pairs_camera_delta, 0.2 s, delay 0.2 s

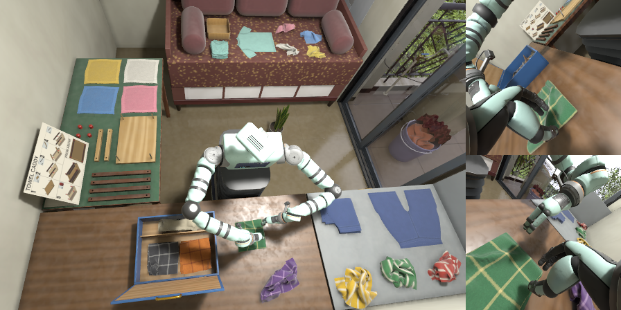R 122 469 1444, -10 45 89, 98 -10 16, 30, tips 13 18 104, 18 61 105, 4 61 105. L 206 394 1504, -11 46 88, 98 -10 17, 31, tips 13 -18 104, 17 -61 106, 3 -61 105. Base. Camera 1580, 9 -45 -89

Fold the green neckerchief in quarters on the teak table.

R: position x=+33 y=+18 z=+19 rotation rx=-0.3 ry=-0.2 rz=-0.4 grip=-1 thumb thumb_x=+0 thumb_y=+0 thumb_z=+0 index index_x=+0 index_y=+1 index_z=+0 middle middle_x=+0 middle_y=+0 middle_z=+0 | L: position x=-16 y=+3 z=+16 grip=-1 thumb thumb_x=+0 thumb_y=+1 thumb_z=+0 index index_x=+0 index_y=+0 index_z=-1 middle middle_x=+0 middle_y=+0 middle_z=+0 | base forward=+0 left=+0 turn_left=+0.0
